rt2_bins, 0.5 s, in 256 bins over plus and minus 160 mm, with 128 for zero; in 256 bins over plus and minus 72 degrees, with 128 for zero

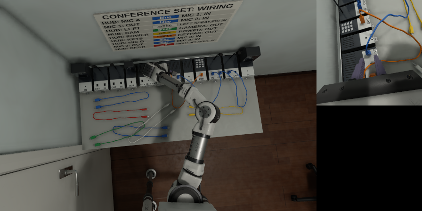R 827 36 80, 11 -57 -82, -99 -13 -4, 28. Base. Camera 489 109 1319, 13 1 -99, 4 -100 0

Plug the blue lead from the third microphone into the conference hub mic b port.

0 94 135 175 150 127 127 190 128 128 128
